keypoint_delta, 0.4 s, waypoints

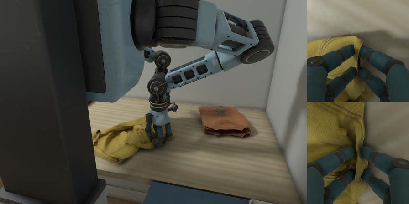R 10 448 718, -2 100 2, 62 3 -78, 7, tips 19 -12 131, 19 11 131, -19 10 132, -19 -10 132. L 20 401 901, -5 100 -1, 99 5 12, 0, tips 18 5 132, 19 -10 132, -19 -8 132, -19 7 132. Base. Camera 465, -1 38 93, 100 2 0

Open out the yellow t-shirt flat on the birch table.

R499501502504501494496500504t500507500i500493500m500496499r500503499 L500500500501500500501500500t500468477i500544464m500542463r500458462 B500500500
